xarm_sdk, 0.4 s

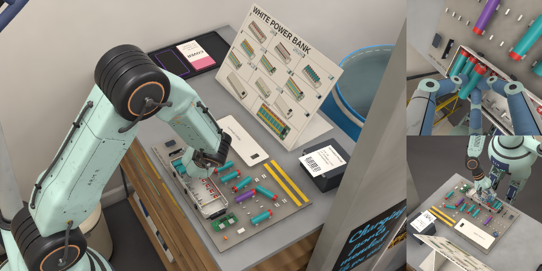R 378 167 51, -1 49 -87, 3 -87 -49, 13, tips 0 -20 145, 9 9 143, -9 9 143. Base. Camera 40 -531 1062, 32 59 -74, 88 -48 0
arm.set_servo_cartesian([378.1, 166.6, 51.3, -150.8, -0.4, 1.8])
arm.set_gripper_position(80)
arm.move_thumb(0.0, -19.5, 145.2)
arm.move_index(8.8, 8.8, 142.6)
arm.move_middle(-8.6, 8.7, 142.6)
base.move(0.0, 0.0, 0.0)

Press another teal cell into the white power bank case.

arm.set_servo_cartesian([377.8, 168.3, 35.5, -151.2, -0.2, 1.7])
arm.set_gripper_position(0)
arm.move_thumb(0.0, -10.6, 141.5)
arm.move_index(5.5, 3.4, 140.0)
arm.move_middle(-4.7, 2.5, 139.5)
base.move(-0.1, -0.1, 0.0)
